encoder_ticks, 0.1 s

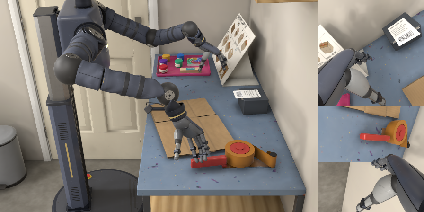R joints 50 102 -68 100 76 -50 -46, 380 -653 134, -5 -69 -72, 70 49 -52, 96, tips 15 -12 123, 21 106 124, 4 106 125, -13 107 122, -28 104 102. L joints 58 9 -55 89 23 -94 54, 611 1 151, 0 0 -100, -100 0 0, 96, tips 15 12 123, 21 -106 124, 4 -106 125, -13 -107 122, -28 -104 102. Torso joints 734. Base. Camera 208 -1647 889, 8 87 -49, 99 -11 -4
2616,3212,1272,3187,2916,1483,1529,96,15,-12,123,21,106,124,4,106,125,-13,107,122,-28,104,102,2710,2153,1422,3056,2304,983,2660,96,15,12,123,21,-106,124,4,-106,125,-13,-107,122,-28,-104,102,734,0,0,2048

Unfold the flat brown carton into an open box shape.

2715,3139,1239,3134,2965,1359,1326,96,15,-12,123,21,106,124,4,106,125,-13,107,122,-28,104,102,2710,2153,1422,3056,2304,983,2659,96,15,12,123,21,-106,124,4,-106,125,-13,-107,122,-28,-104,102,735,0,0,2048
